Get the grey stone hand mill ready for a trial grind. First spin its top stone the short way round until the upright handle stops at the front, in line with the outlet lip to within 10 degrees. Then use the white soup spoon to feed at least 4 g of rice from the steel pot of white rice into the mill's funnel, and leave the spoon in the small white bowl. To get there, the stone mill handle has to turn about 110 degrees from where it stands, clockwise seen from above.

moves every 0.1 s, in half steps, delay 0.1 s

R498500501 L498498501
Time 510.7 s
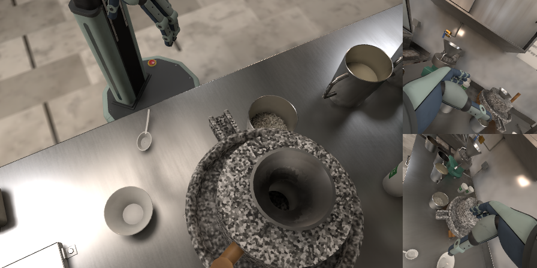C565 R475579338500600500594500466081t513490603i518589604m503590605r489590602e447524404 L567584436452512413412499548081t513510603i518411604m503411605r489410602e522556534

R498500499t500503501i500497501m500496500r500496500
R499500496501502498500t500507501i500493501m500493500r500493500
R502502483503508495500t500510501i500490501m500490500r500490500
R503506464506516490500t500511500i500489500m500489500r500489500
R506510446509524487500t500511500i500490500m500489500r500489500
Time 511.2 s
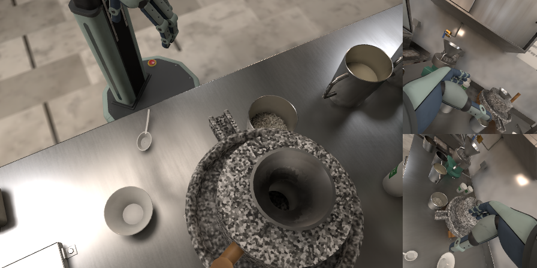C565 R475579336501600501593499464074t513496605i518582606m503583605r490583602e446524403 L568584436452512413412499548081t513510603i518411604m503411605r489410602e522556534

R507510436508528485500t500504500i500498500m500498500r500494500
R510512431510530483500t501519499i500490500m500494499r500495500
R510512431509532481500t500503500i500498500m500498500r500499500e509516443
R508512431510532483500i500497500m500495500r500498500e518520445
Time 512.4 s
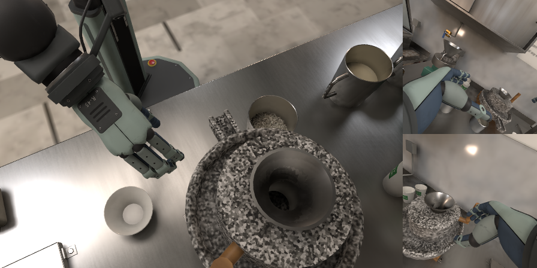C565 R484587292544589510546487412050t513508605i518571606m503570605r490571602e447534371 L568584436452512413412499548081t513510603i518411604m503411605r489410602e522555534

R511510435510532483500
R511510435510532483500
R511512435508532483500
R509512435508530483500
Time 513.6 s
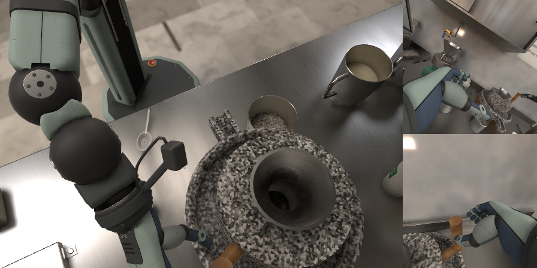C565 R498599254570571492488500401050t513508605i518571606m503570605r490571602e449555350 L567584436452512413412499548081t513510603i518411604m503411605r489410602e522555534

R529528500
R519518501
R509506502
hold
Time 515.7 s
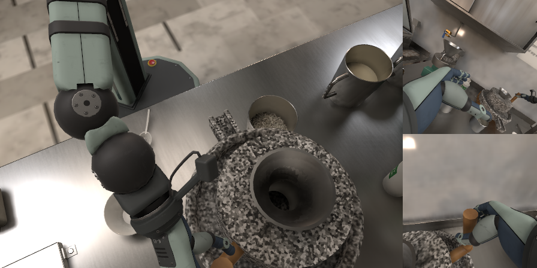C565 R505606254570571492488500401037t513514605i518565606m503563605r490564602e453559349 L567584436452512413412499548081t513510603i518411604m503411605r489410602e522555534

Rt500510500i500488500m500489500r500489500
Rt500509500i500493500m500500499r500495500
Rt500500499i500496499m500499499r500498499
Rt500507497i500497498m500496498r500497499
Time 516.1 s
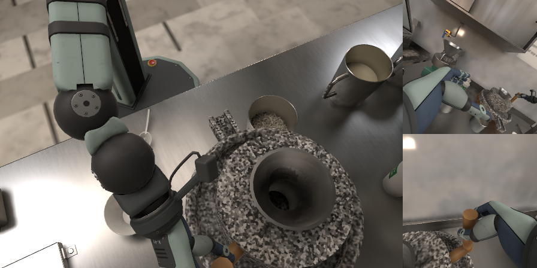C565 R505606254570571492488500401018t513522605i518551606m503555606r489554603e453559349 L567584436452512413412499548081t513510603i518411604m503411605r489410602e522555534

Rt501513495i500494497m500492498
Rt501519494i499492497m500491497r501496499
Rr501495498
hold
hold
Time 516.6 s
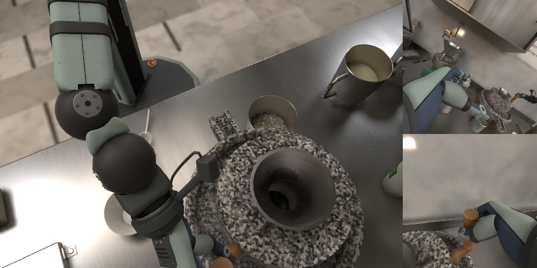C565 R505606254570571492489500401014t514525604i517548604m503555606r489554602e453559349 L567584436452512413412499548081t513510603i518411604m503411605r489410602e521555534

R494496508r500496499
R491496513
R478498527502504499500
R465498545502508499500t500515495m501490497
R456496566502510501500
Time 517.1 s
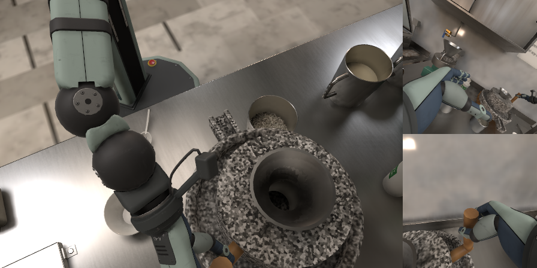C565 R504606255570570491488500401014t514526604i517550605m503556606r489556603e454556351 L568584435452512413412499548081t513510603i518411604m503411605r489410602e521555535

R455496579502510501500t498513495i500491497m501489496r501494498
R463496583502510499500
R471494585502510499500
R480494586502508499500t495511496
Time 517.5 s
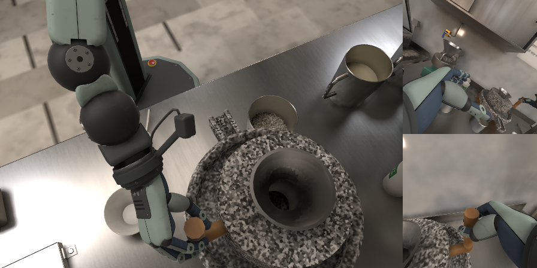C565 R496606268569571485479499402012t516528604i517549604m504556606r489556602e456544363 L567584435452512413412499548081t513510603i518411604m503411605r489410602e521555535

R487494589501508498500 L497498505
R495492588501510498500m500489496r501493498e525474570
R502492591502510499500e533480574
R512492590502510499500
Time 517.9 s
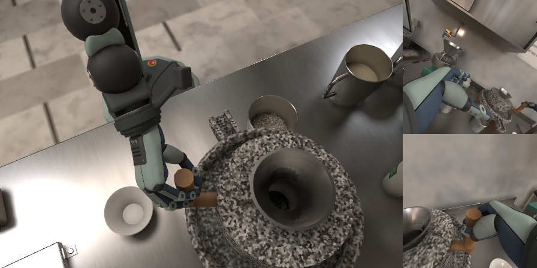C565 R493606285568571480472499404007t515530603i517546603m504554605r489557602e459536378 L567584435452512413412499548081t513510603i518411604m503411605r489410602e521556535

R520494588502510499500
R527494584502510499500t496508497i500498499r501491497
R535494582502510499500
R544494577501510498500
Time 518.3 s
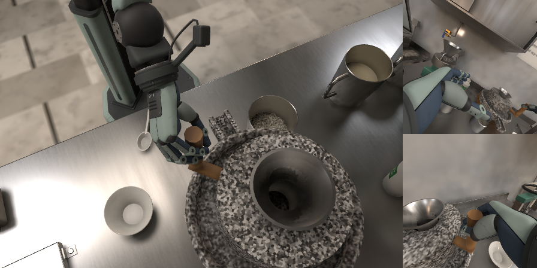C565 R498606301566571475464499407004t514532602i517545603m504553605r489558603e466533394 L567584435452512413412499548081t513510603i518411604m503411605r489410602e521555535

R551494573501510498500
R558496567502508499500t498505498i500497500r502490497e522514558
R563496562502508499500e511508539
R560496552502508499500e505504526
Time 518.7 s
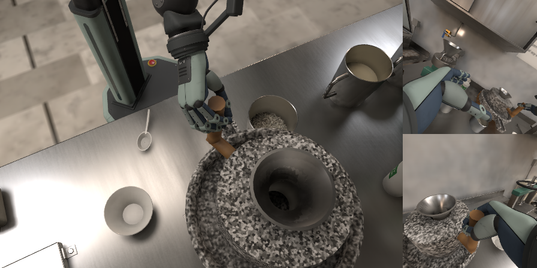C565 R508606313564571470457499410000t511535601i517545603m504551605r489560603e472536409 L567584435452512413412499548081t513510603i518411604m503411605r489410602e521555535

R553496541502508499500t500504499i500496499m500494498e506504513
R535496530i500495498e503502503
R520496521e499500498
R511496516499500498500m500494498r501490496e499500498
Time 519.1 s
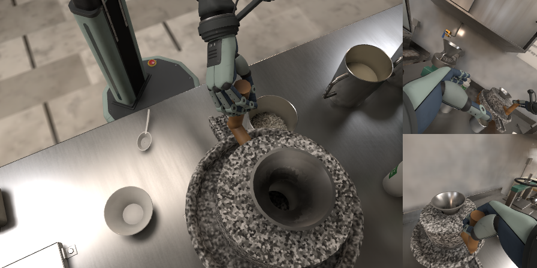C565 R517606319562571467452500412000t511536601i518545604m504549605r490560602e473536412 L567584435452512413412499548081t513510603i518411604m503411605r489410602e521555534

Ri499496499
Rt501504499
Rr500491497
R500496506i500495498
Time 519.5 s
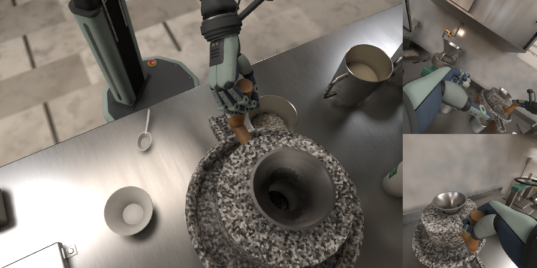C565 R518606319562571466452500412000t511536601i517545604m504547605r490559602e472535412 L567584435452512413412499548081t513510603i518411604m503411605r489410602e521556534

Ri500494498
hold
Rt502504499
R497496505 L497498505
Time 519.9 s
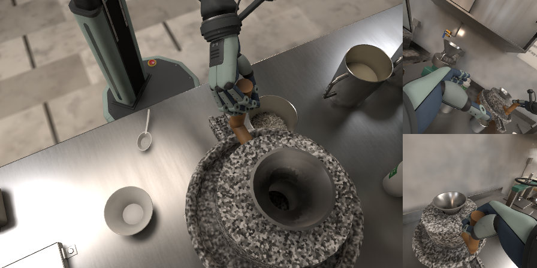C565 R518606319562571467453500412000t512536602i518544604m504546604r490559601e472535411 L568584436452512413412499548081t513510603i518411604m503411605r489410602e521555534

Rt502505499
hold
Rm500496499
R497498503t502506498
hold
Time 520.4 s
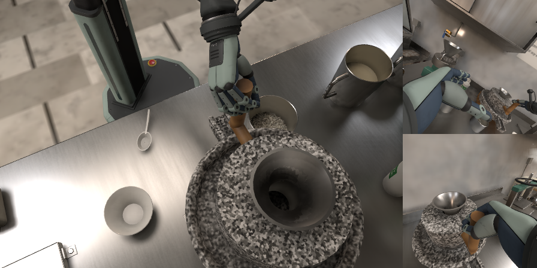C565 R518606319563571467453500412000t512535603i518543604m504545604r490558601e472535411 L568584436452512413412499548081t513510603i518411604m503411605r489410602e521555535

Rt501507498i500495499r501492498 L497498503
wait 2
Rt501504499i499497499m500498499r500496499
Rt500501500i499500500m500501500r499500500
Rt500500499i500501499r500501500
Rt500500499i500501499m500501500r500501500
Rt500500499i500501500m500501500r500501500
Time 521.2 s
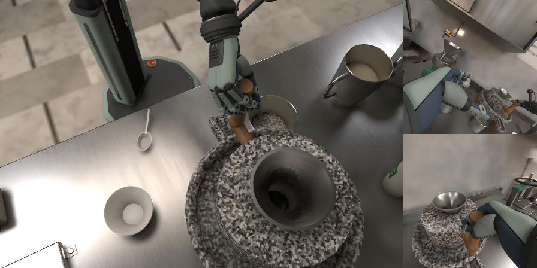C565 R518606319562571467453500412000t513533603i518544605m504545605r490558602e472535410 L568584436452512413412499548081t513510603i518411604m503411605r489410602e521555534

Rt500499500i500502500m500501500r500501500
Rt500495500i500505500m500505499r500504500
Rt500490501i500512500m500511499r500509500
Rt500486501i500516501m500516499r500513500
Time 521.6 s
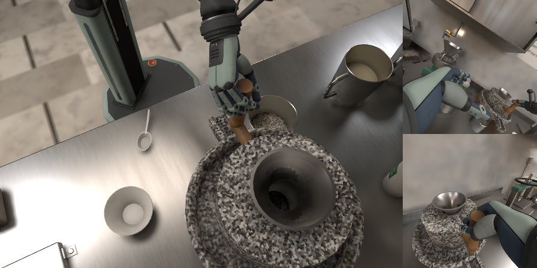C565 R518606319562571467453500412004t513531603i518547604m504549605r490562602e472535410 L568584436452512413412499548081t513510603i518411604m503411605r489410602e521555534

Rt500484501i500515501m499519499r500513500
Rt500486501i500512501m499512501r500510500
Rt500492501m499505502r500505500
Rm500500501r500501500
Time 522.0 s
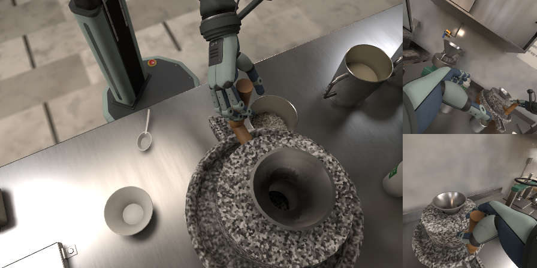C565 R518606319562571467452500412039t513514604i518564605m503568604r490576602e472535410 L567584436452512413412499548081t513510603i518411604m503411605r489410602e521555534

Rt500499500r500499500
Rr500498500
Rr500497500
Rr500497500
Rr500497500
Rr500497500
Rr500497500
Rr500497500
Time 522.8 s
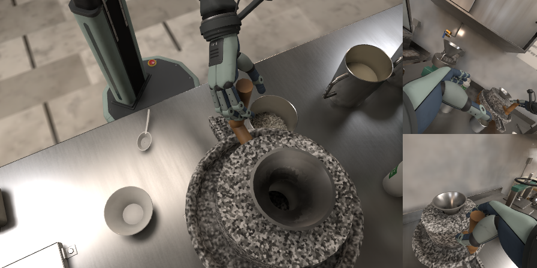C565 R518606319562571467452500412042t512512604i518567605m503567605r490572602e472535410 L568584436452512413412499548081t513510603i518411604m503411605r489410602e521556534

R497500497r500497500
Rr500497500
hold
hold
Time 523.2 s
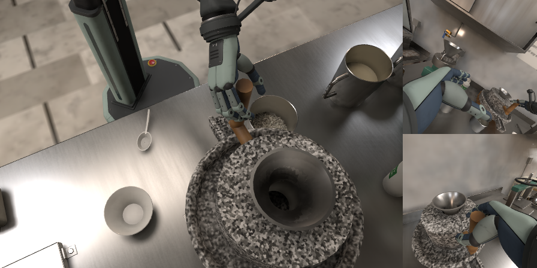C565 R518606319562571467452500412042t512512604i518567605m503567605r490569602e472535410 L568584436452512413412499548081t513510603i518411604m503411605r489410602e521556534

R500496508t500498500i500502500m500502500r500501500
R502492516t500495500i500505500m500505500r500504500e493494504
R490482517t500491500i500508500m500508500r500508500e475484501
R473472514t500489500i500510500m500510500r500510500e467478507
R457460516t500490500i500510500m500510500r500510500
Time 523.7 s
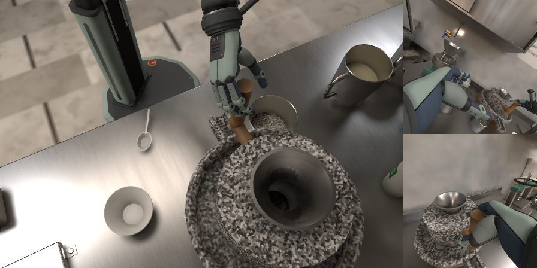C565 R518604321562571466452500412050t512508604i518571605m503571605r490571602e469533411 L568584436452512413412499548081t513510603i518411604m503411605r489410602e521556534

R451450518 L496498499
R457456516
R468466513
R481482505
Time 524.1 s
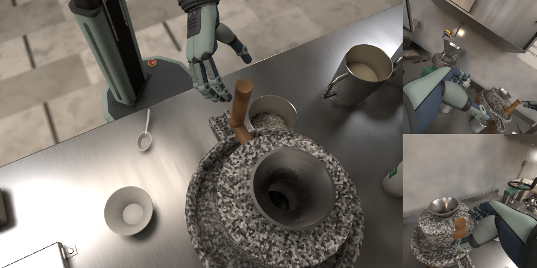C565 R508595325563570466452500412069t512499604i518580605m503581605r490581602e459528417 L567584436452512413412499548081t513510603i518411604m503411605r489410602e522555534

R492492500
hold
hold
hold
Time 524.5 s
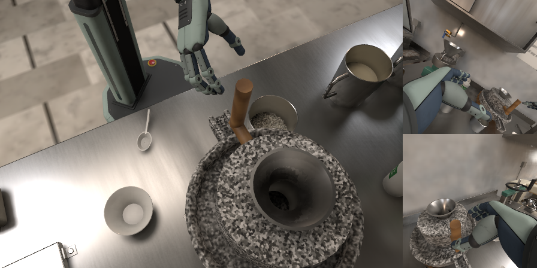C565 R506592326562571466452500412070t512498604i518581605m503581605r490581602e456527418 L568584436452512413412499548081t513510603i518411604m503411605r489410602e522556534

hold
hold
hold
Rt500499500i499501500m500495500r500499500
Rt500496500i497504500m500478494r500485498
